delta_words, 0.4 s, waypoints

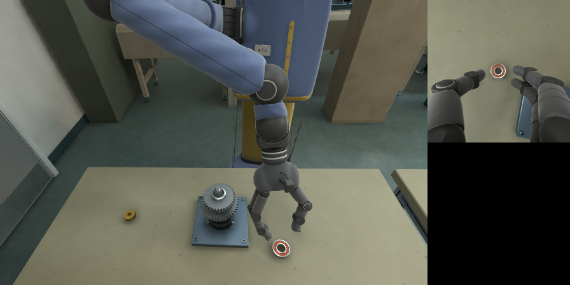R 132 564 294, 8 86 -50, -99 3 -10, 55, tips 0 -39 177, 15 38 178, -15 38 178. Base. Camera 649, -5 67 74, 100 7 0

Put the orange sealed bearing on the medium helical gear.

R right 5 down 33 near 24 tipaway 27 tipleft 4 open 1t500500500i500499500m500500501
